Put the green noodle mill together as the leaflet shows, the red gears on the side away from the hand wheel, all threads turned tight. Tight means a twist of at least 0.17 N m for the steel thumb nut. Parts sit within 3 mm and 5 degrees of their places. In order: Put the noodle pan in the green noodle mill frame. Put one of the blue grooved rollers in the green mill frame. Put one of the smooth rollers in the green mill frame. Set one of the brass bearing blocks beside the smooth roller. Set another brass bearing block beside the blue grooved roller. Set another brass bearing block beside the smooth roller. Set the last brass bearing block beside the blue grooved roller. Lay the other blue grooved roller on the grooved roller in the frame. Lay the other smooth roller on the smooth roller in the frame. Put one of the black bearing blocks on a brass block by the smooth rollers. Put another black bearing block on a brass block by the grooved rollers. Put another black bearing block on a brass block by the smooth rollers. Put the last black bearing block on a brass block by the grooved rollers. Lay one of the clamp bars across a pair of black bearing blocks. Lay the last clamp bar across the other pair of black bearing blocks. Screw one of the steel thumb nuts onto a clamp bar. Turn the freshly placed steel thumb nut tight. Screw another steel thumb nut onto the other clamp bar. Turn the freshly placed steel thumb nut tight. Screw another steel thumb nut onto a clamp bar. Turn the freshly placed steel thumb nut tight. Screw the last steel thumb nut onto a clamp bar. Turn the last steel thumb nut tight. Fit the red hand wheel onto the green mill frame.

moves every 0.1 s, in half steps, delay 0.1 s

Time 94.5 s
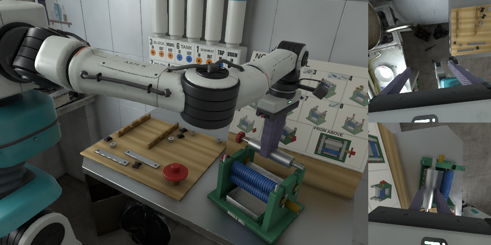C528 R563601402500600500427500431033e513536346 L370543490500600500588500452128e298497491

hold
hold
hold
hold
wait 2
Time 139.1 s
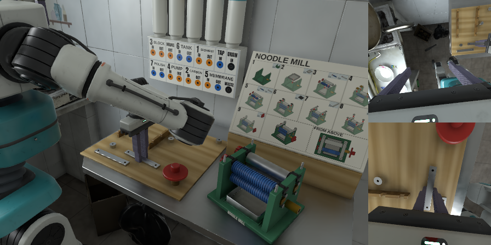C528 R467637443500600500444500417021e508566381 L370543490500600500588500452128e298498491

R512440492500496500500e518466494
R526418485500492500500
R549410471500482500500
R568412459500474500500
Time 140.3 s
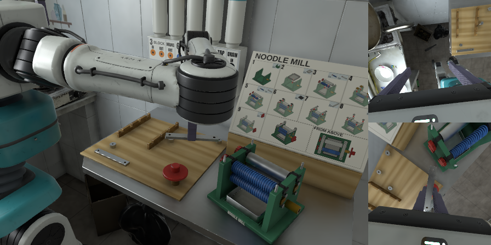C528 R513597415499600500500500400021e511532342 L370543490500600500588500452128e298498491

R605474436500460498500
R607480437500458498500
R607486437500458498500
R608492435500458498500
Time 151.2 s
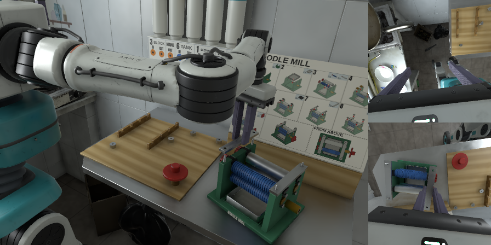C528 R545596409500600500432499573021e511531342 L370543490500600500588500452128e298498491

R500508502
hold
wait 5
R500500498
R498502498
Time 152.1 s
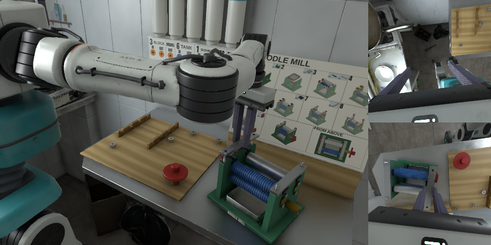C528 R545598409500600500432500573021e511531342 L370543490500600500588500452128e298498491

R498506500
R500512500
R500518500
R500520500
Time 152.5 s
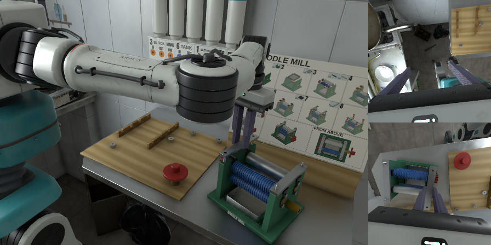C528 R544599409500600500432500573021e511532342 L370543490500600500588500452128e298498491

R500520500
R500518500
R500510500
R500502500
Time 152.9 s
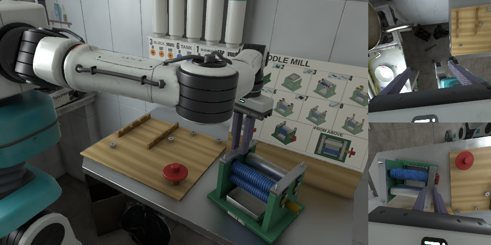C528 R545604409500600500432500573021e511532342 L370543490500600500588500452128e298498491

hold
hold
R500500500500500500511
hold
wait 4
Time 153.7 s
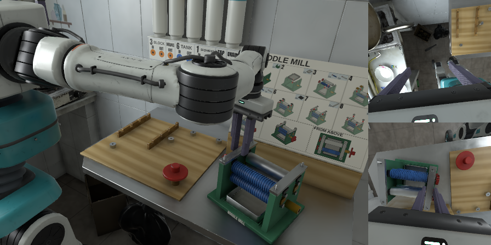C528 R545604409500600500432500573033e511532342 L370543490500600500588500452128e298498491

hold
hold
R500486502
R495472505
R484468519
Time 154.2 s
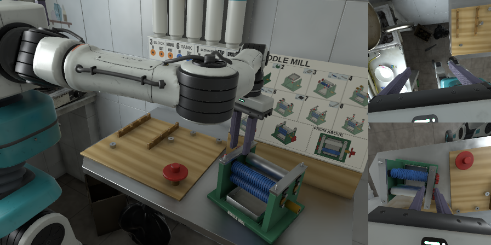C528 R544602409500600500432500573032e511532342 L370543490500600500588500452128e298498491

R467472538500500500503
R448490565
R431510586500500500504e520516559
R425524595e518520569
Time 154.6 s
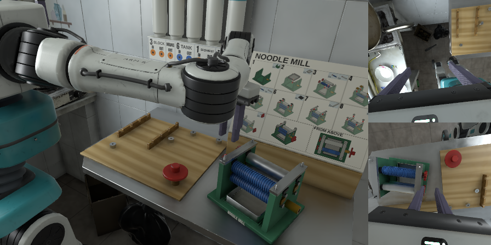C528 R535598420500600500432500573036e513534347 L370543490500600500588500452128e298498491

R424530596
R421534596
R420534598
R421534596
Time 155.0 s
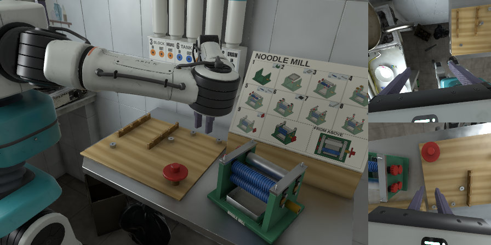C528 R518605442501600500432501573036e516540365 L370543490500600500588500452128e298497491

R423534596
R424538596
R428546591
R437560575
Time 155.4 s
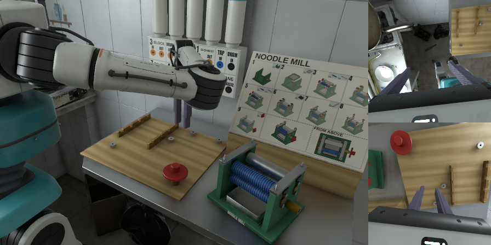C528 R500613464500600500432501573036e514548387 L370543490500600500588500452128e298497491

R453568558
R475560533
R491546512
R497530504
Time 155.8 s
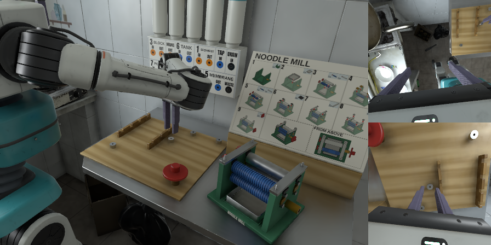C528 R491628474500600500432500573036e507556401 L370543490500600500588500452128e298497491

R500516500
R500506500
hold
hold
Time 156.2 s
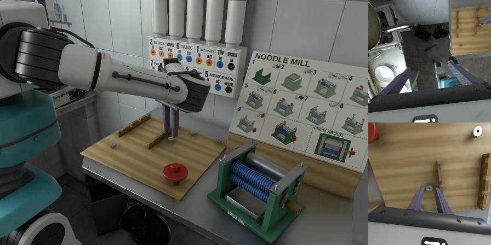C528 R491630474500600500432500573036e507556401 L370543490500600500588500452128e298497491

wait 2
R502512500
R502522498
R500528498
R500530500
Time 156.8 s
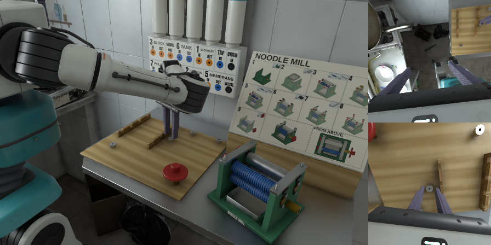C528 R492633474500600500432500573036e506557401 L370543490500600500588500452128e298497491

R500522500
R500512500
R500506500
hold
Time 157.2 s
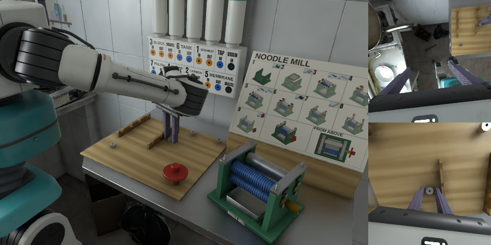C528 R492637474500600500432500573036e506559401 L370543490500600500588500452128e298497491

hold
R500500500500500502464
hold
R500500500500500500500
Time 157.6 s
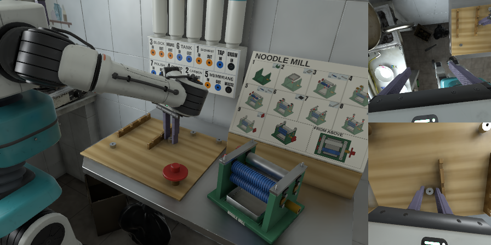C528 R492638474499600500432500573036e506559401 L370543490500600500588500452128e298497491

hold
hold
hold
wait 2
R500484500
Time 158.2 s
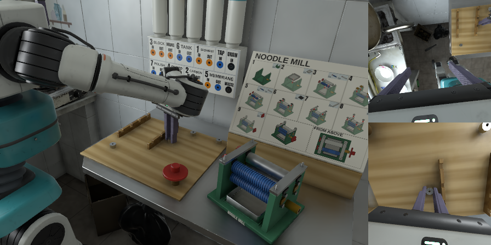C528 R492638474500600500432500573022e506559401 L370543490500600500588500452128e298497491

R500464498
R507434487
R516410471
R530404445
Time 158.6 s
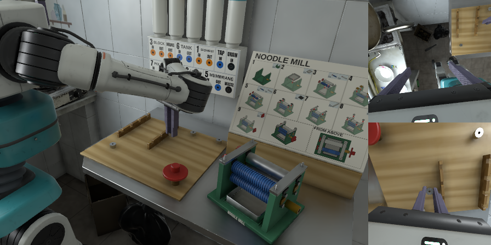C528 R493627472500600500431500573022e508556399 L370543490500600500588500452128e298497491

R544412419498498502500
R551426402
R555438393498498500500
R558444390498498500500
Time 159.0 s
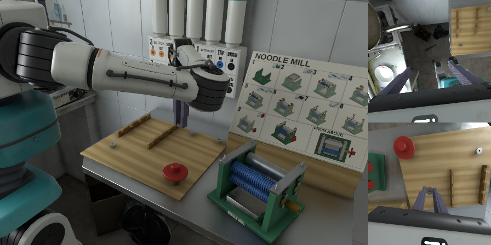C528 R503609454500600501431500572022e515546383 L370543490500600500588500452128e298498491

R560448390
R560450390498498502500
R558448390
R558448390500498500500
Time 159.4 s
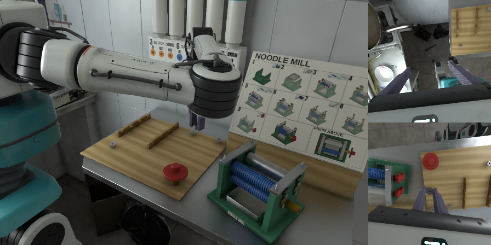C528 R516597429500600500430500571022e516537357 L370543490500600500588500452128e298498491

R558450390
R555460395498498500500
R550472408
R536494434
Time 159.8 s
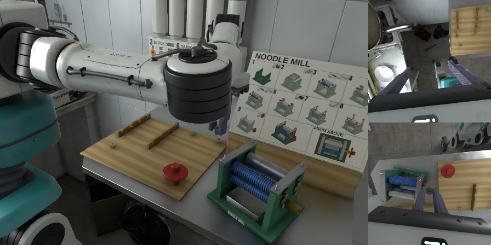C528 R530586403500600501429500570022e506526332 L370543490500600500588500452128e298498491

R523512460
R510516482
R503514495
hold
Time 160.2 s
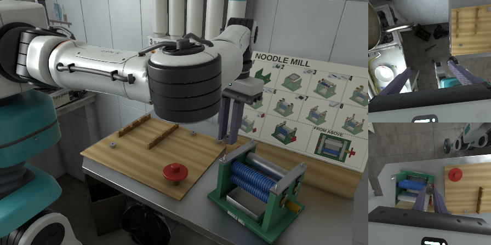C528 R533589398500600500429500570022e504524328 L370543490500600500588500452128e298497491

hold
hold
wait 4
R500514500
R500530500
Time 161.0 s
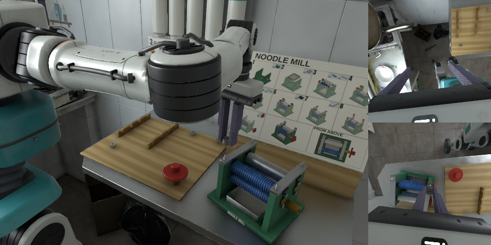C528 R533589398500600500429500570022e504524328 L370543490500600500588500452128e298497491

R500540500
R498544500
R498534502
R500520500
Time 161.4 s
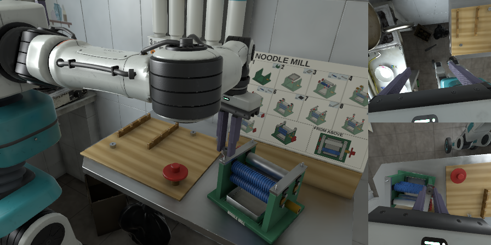C528 R532598398500600500429500570022e504524329 L370543490500600500588500452128e298497491

R500514500
R500512500
hold
hold
hold
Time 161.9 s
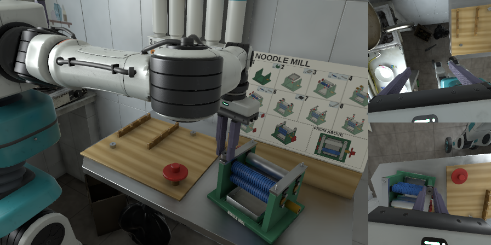C528 R532601398500600500429500570022e504524329 L370543490500600500588500452128e298497491

R502506500500550500500e500508498
R502506500500600500500
R502506500500614500500
R502506500500616500500
